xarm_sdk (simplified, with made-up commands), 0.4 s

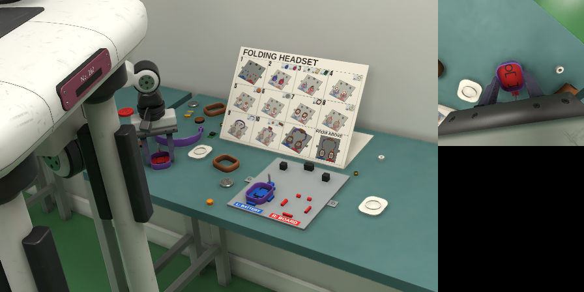R 603 2 757, 0 0 -100, -42 91 0, 50. Base. Camera -642 -601 1546, 82 29 -49, 27 -96 -10
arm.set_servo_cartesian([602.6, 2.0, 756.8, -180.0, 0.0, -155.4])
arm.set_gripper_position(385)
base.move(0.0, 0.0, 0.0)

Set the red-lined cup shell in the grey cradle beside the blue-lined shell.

arm.set_servo_cartesian([598.9, -7.7, 790.7, -180.0, 0.0, -156.9])
arm.set_gripper_position(348)
base.move(-0.1, 0.0, 0.0)
